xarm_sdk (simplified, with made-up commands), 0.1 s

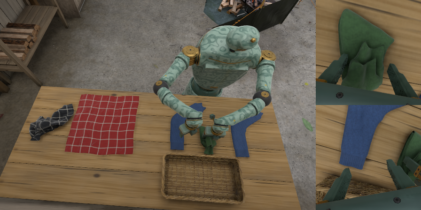R 616 -241 909, 0 -1 -100, -50 86 -1, 70. L 601 -80 815, 0 -1 -100, 1 100 -1, 78. Base. Camera 982 -398 1900, -48 -2 -88, -7 100 1
right.set_servo_cartesian([616.4, -240.6, 909.4, -179.5, -0.1, -149.8])
right.set_gripper_position(544)
left.set_servo_cartesian([601.5, -80.1, 814.9, -179.7, 0.1, 179.6])
left.set_gripper_position(606)
base.move(0.0, 0.0, 0.0)

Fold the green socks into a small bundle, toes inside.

right.set_servo_cartesian([616.3, -240.6, 909.4, -179.5, -0.1, -149.8])
left.set_servo_cartesian([601.4, -80.1, 814.9, -179.9, 0.1, 179.6])
base.move(-0.1, 0.0, 0.0)
